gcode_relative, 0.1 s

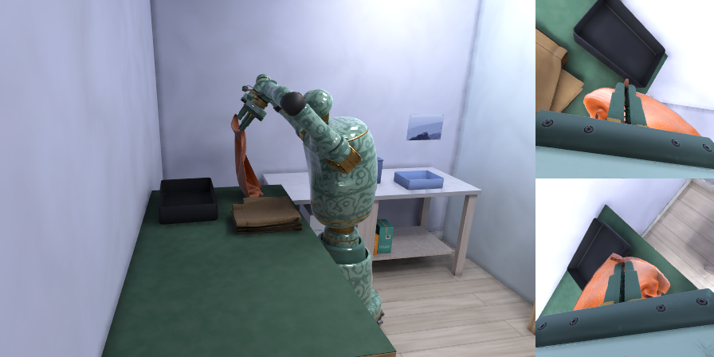R 482 -291 383, 59 -1 -81, -51 -78 -36, 3. L 495 -57 372, 60 0 -80, 39 -87 30, 4. Base. Camera 689 1661 677, -17 -94 -30, -98 18 1

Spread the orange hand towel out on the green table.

T1 G91 G1 X1.8 Y0.1 Z12.9 A-0.6 B-2.1 C0.7 S3.4
T2 G91 G1 X-2.3 Y1.0 Z14.1 A-0.8 B-1.8 C0.9 S4.0
